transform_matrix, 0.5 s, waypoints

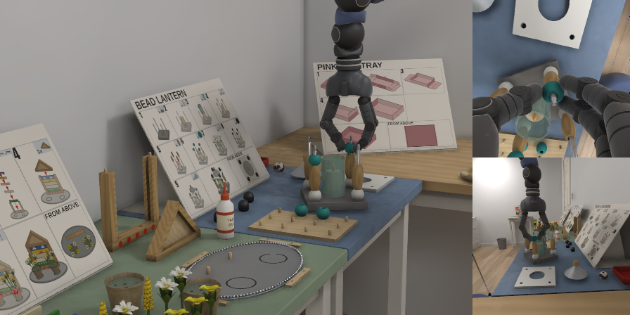R 473 -669 134, -3 1 -100, -94 35 3, 18, tips 0 -22 176, 15 19 178, -15 20 178. Base. Camera 729 1198 538, 1 -97 -23, -100 -1 -2
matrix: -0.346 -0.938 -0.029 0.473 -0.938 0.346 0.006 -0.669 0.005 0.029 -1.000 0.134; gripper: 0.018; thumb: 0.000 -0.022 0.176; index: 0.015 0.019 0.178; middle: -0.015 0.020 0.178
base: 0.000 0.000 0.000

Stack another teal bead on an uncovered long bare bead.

matrix: -0.345 -0.938 -0.027 0.473 -0.938 0.345 0.005 -0.668 0.005 0.027 -1.000 0.130; gripper: 0.020; thumb: 0.000 -0.023 0.176; index: 0.015 0.021 0.178; middle: -0.015 0.021 0.178
